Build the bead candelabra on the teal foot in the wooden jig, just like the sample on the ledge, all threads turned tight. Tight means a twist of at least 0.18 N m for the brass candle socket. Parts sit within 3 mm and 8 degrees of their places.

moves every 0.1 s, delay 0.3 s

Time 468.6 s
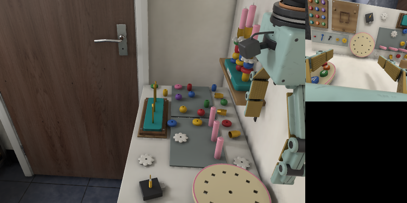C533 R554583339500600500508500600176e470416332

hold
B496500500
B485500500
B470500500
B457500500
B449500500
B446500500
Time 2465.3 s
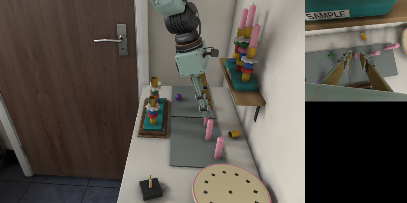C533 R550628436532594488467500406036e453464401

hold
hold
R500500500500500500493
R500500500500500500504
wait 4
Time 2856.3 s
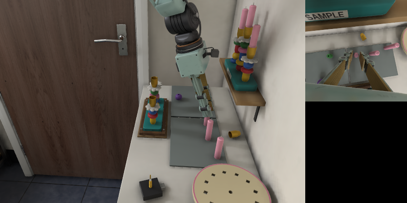C533 R550628436532594489466500406030e453464401

R499483500
R499468500500500500506
R499467500
R501481501
R500493500
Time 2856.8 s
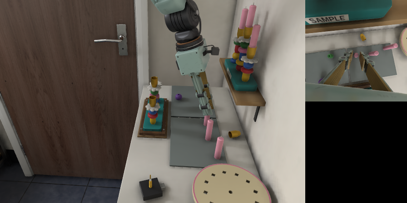C533 R549619436533594489466501406035e450459400

R500496500
hold
hold
hold
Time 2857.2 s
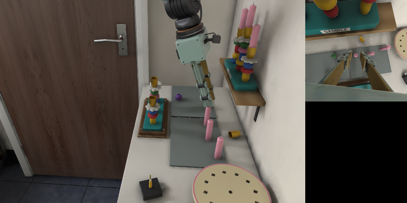C533 R549616436532594489466501406036e449456399

R500500500
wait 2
R500516500
R501530500
R501533500
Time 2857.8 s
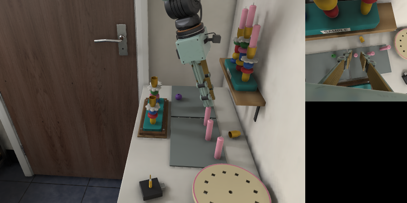C533 R550616436532594489466500406036e449456399

R500522500
R500510500
hold
hold
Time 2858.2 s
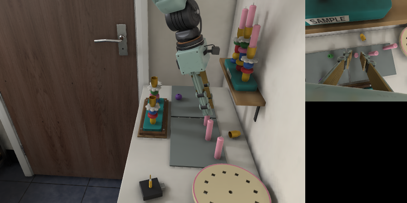C533 R550627436532594489466500406036e453463401

R499499500500500500478
hold
R500500500
hold
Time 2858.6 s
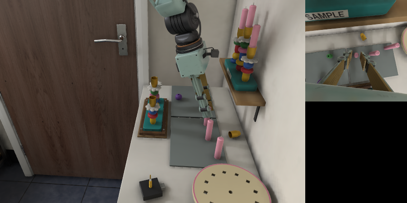C533 R550628436532594489466500406036e453464401

hold
hold
hold
hold
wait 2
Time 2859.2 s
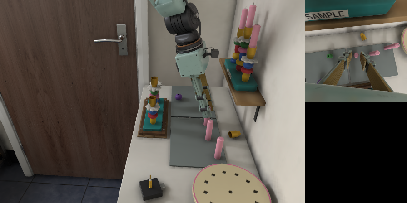C533 R550628436532594489466500406027e453464401

hold
R500500500500500500493
R500500500500500500504
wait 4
R500491500
R500484500
R499490500
R500504500
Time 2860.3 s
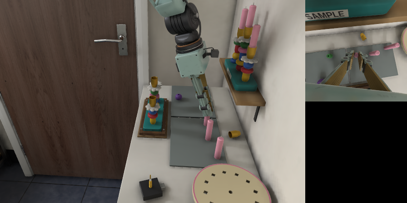C533 R550628436532594489466500406018e452463401

R501512500
R500510500
hold
R500502500
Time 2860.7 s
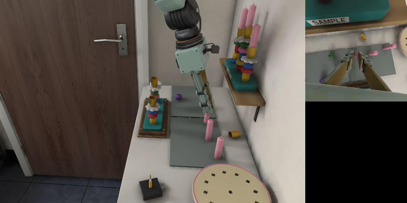C533 R550626436532594488466500406018e452463401

hold
hold
R499500500500500500511
hold
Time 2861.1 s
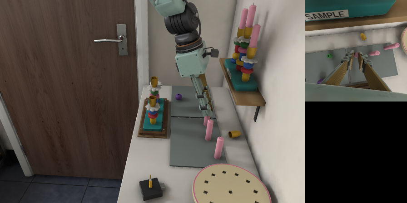C533 R550628436532594489466500406018e453464401

R500500500
hold
hold
hold
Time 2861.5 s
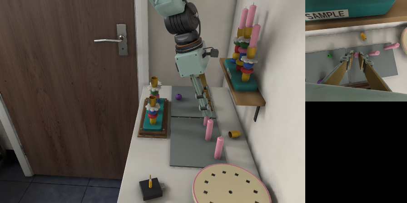C533 R550628436532594489466500406030e453464401

hold
hold
hold
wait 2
R500483500
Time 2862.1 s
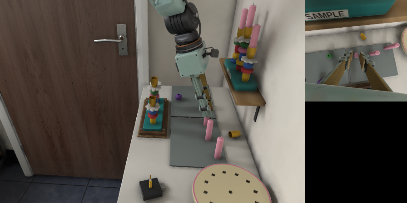C533 R550628436532594489466500406030e453464401

R500468500500500500506
R499467500
R500480501
R500493500
hold
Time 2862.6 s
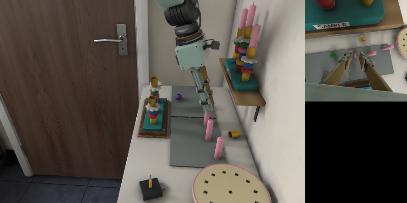C533 R549618436533594489467501406036e449457399

hold
hold
R500499500
hold
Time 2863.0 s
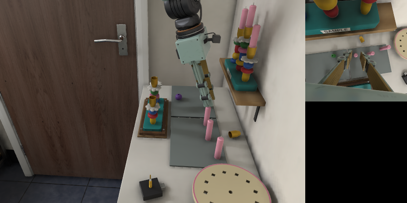C533 R549616436532594489466500406036e449456399

hold
R500515500
R501530501
R501533501
R500522500
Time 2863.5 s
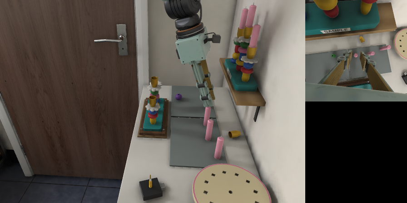C533 R549617436532594489466500406036e449458399

R500509500
R500505500
hold
R499499500500499500478
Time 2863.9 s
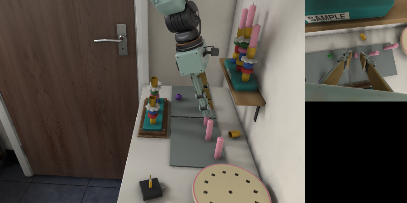C533 R550628436532594488466500406036e453464401

hold
R500500500
hold
hold
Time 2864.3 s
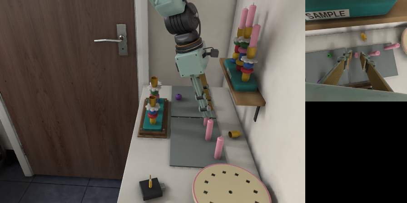C533 R549628436532594489467500406032e453464401

hold
hold
R500500500500500500493
R500500500500500500504
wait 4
R500491500
R500484500
R499490499
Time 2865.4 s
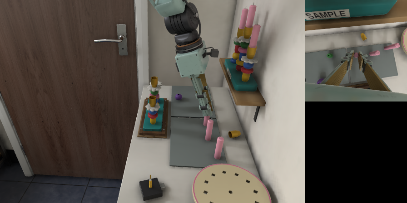C533 R550628436532594489467500406018e453464401

R500504499
R501511500
R500510500
R500506500
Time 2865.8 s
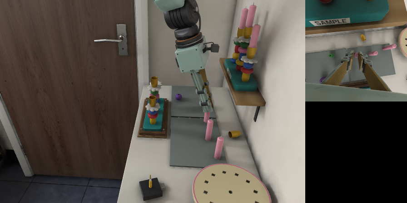C533 R549625436532594489467500406018e452462401

R500503500
hold
hold
R500500500500501500511
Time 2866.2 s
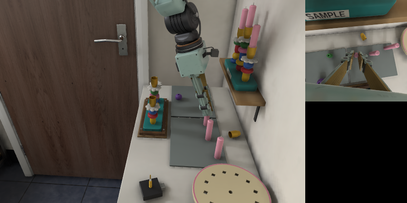C533 R550628436532594489467500406018e453464401

hold
hold
hold
hold
hold
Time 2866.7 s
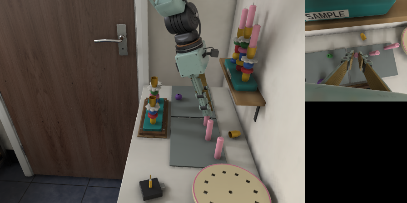C533 R550628436532594488466500406030e453464401

hold
hold
hold
hold
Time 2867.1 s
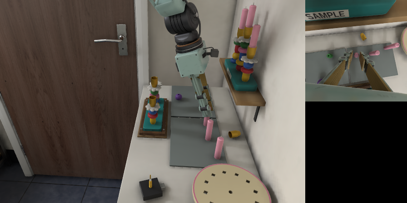C533 R550628436532594488466500406030e453464401

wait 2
R500483500
R500468500500500500506
R499466500
R500480500
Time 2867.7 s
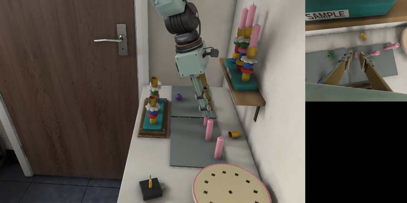C533 R550626436532594488466500406030e452462401

R500493500
hold
R501500500
hold
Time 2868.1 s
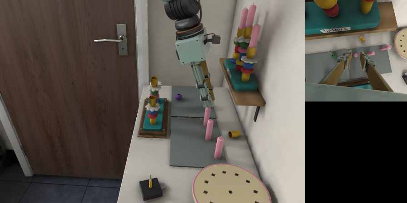C533 R549616436532594489466500406036e449456399

hold
hold
R500516500
R500530500
R501533500
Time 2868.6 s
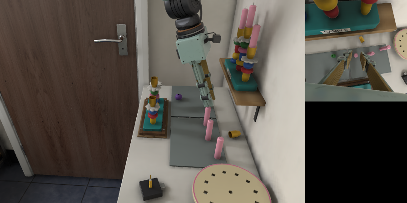C533 R550616436532594488466500406036e449456399

R500522500
R500510500
hold
hold
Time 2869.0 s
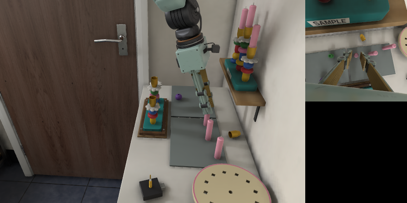C533 R550627436532594488466500406036e453464401

R499499500500499500478
hold
R500500500
hold
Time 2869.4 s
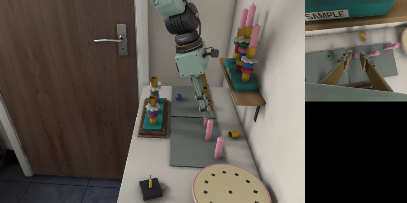C533 R550628436532594488467500406036e453464401

hold
hold
hold
R500500500500500500493
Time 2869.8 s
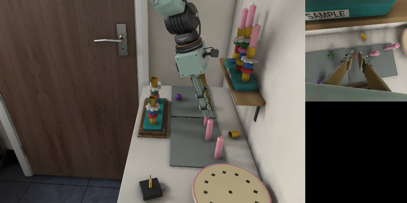C533 R550628436532594489467500406019e453464401

R500500500500500500504
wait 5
R500491500
R500484500
R499490500
R500504500
R501512500
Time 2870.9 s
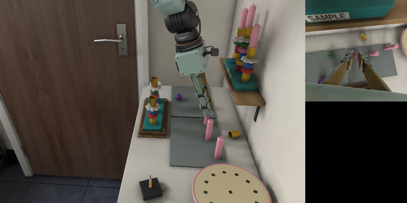C533 R550624436533594489467500406018e452462401

R501510500
R500506501
hold
hold
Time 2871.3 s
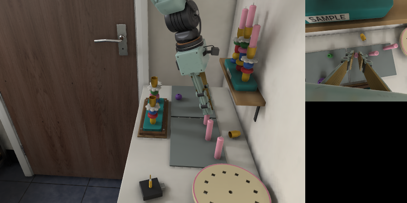C533 R550627436532594489467500406018e453464401

hold
R500500500500500500511
R500500500
hold
hold
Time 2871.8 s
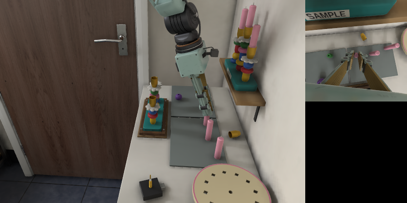C533 R550628436532594489467500406018e453464401

hold
hold
hold
hold
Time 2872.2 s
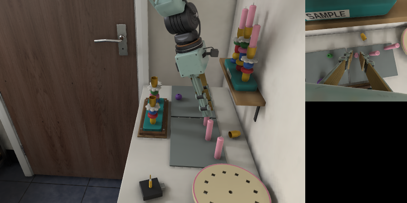C533 R550628436533594489467500406030e453464401

hold
R500483500
R500468500500500500506
R499467499
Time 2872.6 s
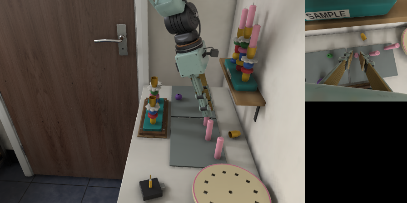C533 R550628436532594489467500406030e453464401

R500481500
R500493500500501501500
hold
hold
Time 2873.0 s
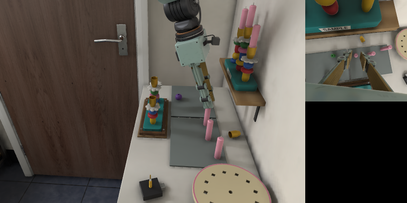C533 R549617436533594489467500405036e449457399

hold
hold
hold
R500515500
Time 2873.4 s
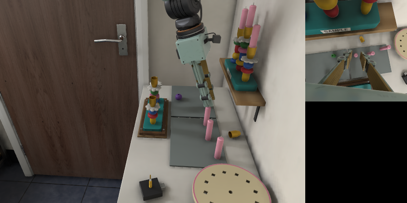C533 R549616436532594489466500406036e449457399

R500529500
R501533500
R500523500
R500510500
hold
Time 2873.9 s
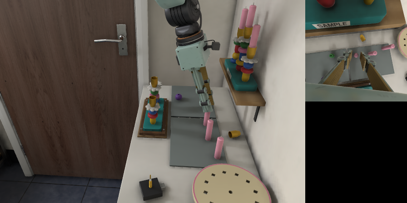C533 R550625436532594488466500406036e452462401

hold
R500500500500500500478
hold
hold
